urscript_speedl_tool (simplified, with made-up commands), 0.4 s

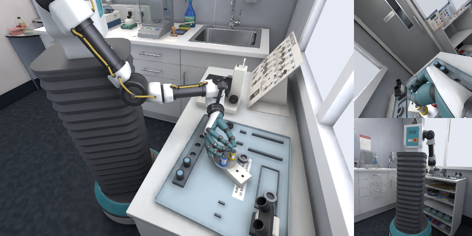R 158 449 390, 53 20 -82, -84 0 -54, 2, tips 15 36 124, 21 52 126, 4 54 126, -12 82 122, -28 104 102. Base. Camera 1382, -2 65 76, 100 3 0

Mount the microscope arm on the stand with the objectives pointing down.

speedl(in_tool([0.000, 0.001, -0.001, 0.00, 0.00, 0.00]), a=5)
rq_move(101)
set_thumb([0.000, -0.080, 0.000])
set_index([0.000, 0.093, -0.001])
set_middle([0.000, 0.088, 0.000])
set_ring([0.002, 0.007, 0.002])
set_little([0.002, -0.035, 0.017])
set_base([0.000, 0.000, 0.000])
